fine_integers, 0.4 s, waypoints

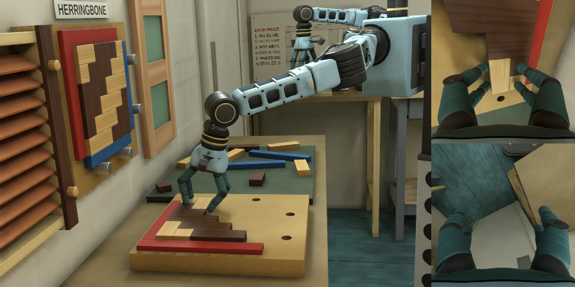R 492 -196 249, 0 0 -100, 0 100 0, 112, tips 19 -66 131, 19 66 131, -19 66 131, -19 -66 131. L 212 777 67, 25 14 -96, 85 44 29, 42, tips 19 29 131, 19 -30 131, -19 -30 131, -19 28 131. Base. Camera -513 1551 462, 63 -74 -24, -77 -64 -7
49225,-19571,24891,-7,-31411,5,11170,1857,-6585,13116,1857,6569,13121,-1857,6570,13121,-1857,-6569,13122,21209,77662,6660,15428,25385,3757,4248,1893,2866,13051,1857,-3003,13082,-1857,-2993,13115,-1857,2834,13075,0,0,0

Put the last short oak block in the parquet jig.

49333,-19560,24835,-2,-31414,-3,11170,1857,-6583,13117,1857,6567,13123,-1857,6567,13123,-1857,-6567,13123,20932,77509,6837,15378,25371,3704,8621,1893,5347,13067,1857,-5775,12995,-1857,-5812,12966,-1857,5348,13087,21,-21,-2
